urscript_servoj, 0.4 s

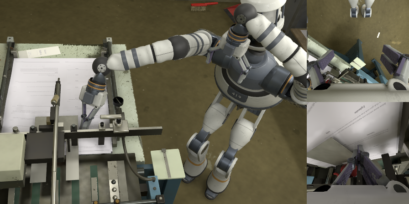R joints 145 -5 -49 65 79 -58 -70, 647 -351 838, 53 12 -84, -23 97 0, 0. L joints 165 3 101 76 -43 -110 86, 278 -35 1068, 0 0 -100, 0 100 0, 120. Torso joints 344. Camera 1240 228 1863, -61 -33 -72, -58 80 13
servoj([2.5393, -0.0868, -0.8613, 1.1353, 1.3745, -1.0040, -1.2149]) # right
rq_move(255) # right
servoj([2.8853, 0.0593, 1.7560, 1.3344, -0.7562, -1.9125, 1.5086]) # left
rq_move(0) # left
set_torso([0.344])

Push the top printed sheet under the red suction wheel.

servoj([2.5280, -0.0900, -0.8579, 1.1230, 1.3754, -0.9948, -1.2037]) # right
rq_move(254) # right
servoj([2.8849, 0.0580, 1.7554, 1.3309, -0.7572, -1.9139, 1.5065]) # left
